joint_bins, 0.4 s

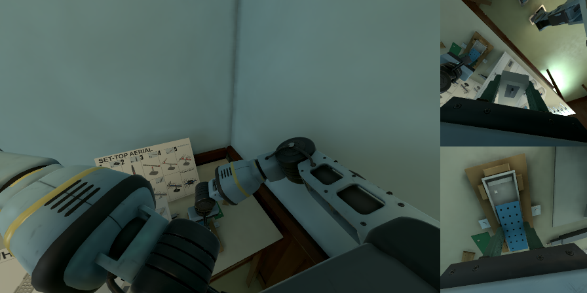R joints 95 16 -121 88 78 -51 74, 458 -57 44, 11 10 -99, -9 99 9, 41. L joints 112 5 -95 134 -89 96 -15, 232 34 274, 22 19 -96, -61 79 1, 51. Torso joints 503. Base. Camera 117 -27 667, 79 -25 -56, -31 -95 0

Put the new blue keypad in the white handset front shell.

126 135 127 135 114 138 136 89 128 128 128 128 128 128 128 96 128 128 128 128
